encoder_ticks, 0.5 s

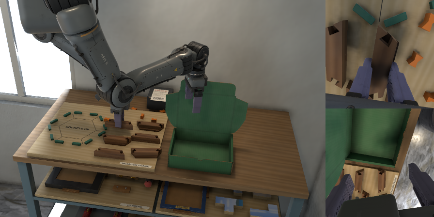R joints 15 -9 -30 80 -1 -97 32, 463 12 271, 0 0 -100, 0 -100 0, 94. L joints -25 20 -20 93 -18 -61 20, 201 224 70, 0 0 -100, 39 92 0, 28. Torso joints 734. Base. Camera 64 -1164 1007, 20 83 -53, 98 -21 3
2223,1942,1709,2953,2034,939,2416,94,1758,2281,1825,3109,1840,1357,2277,28,734,0,0,2048

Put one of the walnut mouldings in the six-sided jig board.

2223,1943,1708,2953,2034,939,2416,94,1662,2421,1727,3207,1896,1412,2190,0,734,0,0,2048
